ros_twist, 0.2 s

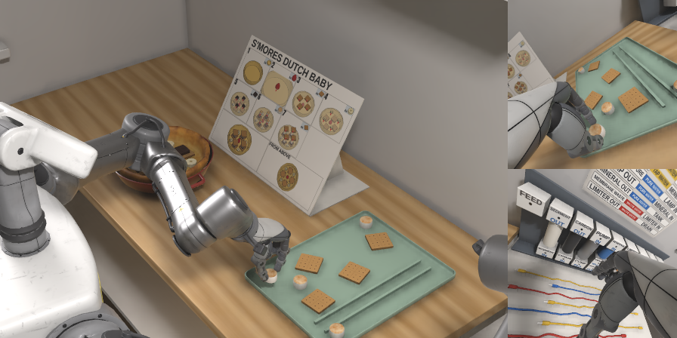R 714 -410 237, 0 0 -100, 97 -26 0, 104, tips 9 -10 133, 25 112 135, 7 113 135, -11 113 131. L 531 119 63, 0 0 -100, -96 -30 0, 11, tips 15 -31 134, 17 -69 135, 7 -48 69, -11 -46 62. Base. Camera -81 -942 1163, 39 72 -57, 87 -48 -1

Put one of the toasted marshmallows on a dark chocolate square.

right_twist: {linear: {x: 0.000, y: 0.000, z: 0.000}, angular: {x: 0.00, y: 0.00, z: 0.00}}
right_gripper: {position: 0.104}
right_thumb: {thumb_x: 0.000, thumb_y: 0.000, thumb_z: 0.000}
right_index: {index_x: 0.000, index_y: 0.000, index_z: 0.000}
right_middle: {middle_x: 0.000, middle_y: 0.000, middle_z: 0.000}
right_ring: {ring_x: 0.000, ring_y: 0.000, ring_z: 0.000}
left_twist: {linear: {x: -0.001, y: 0.002, z: 0.008}, angular: {x: 0.00, y: 0.00, z: 0.00}}
left_gripper: {position: 0.000}
left_thumb: {thumb_x: 0.000, thumb_y: 0.000, thumb_z: 0.000}
left_index: {index_x: 0.000, index_y: 0.000, index_z: 0.000}
left_middle: {middle_x: 0.000, middle_y: 0.000, middle_z: 0.000}
left_ring: {ring_x: 0.000, ring_y: 0.000, ring_z: 0.000}
cmd_vel: {linear: {x: 0.000, y: 0.000}, angular: {z: 0.00}}
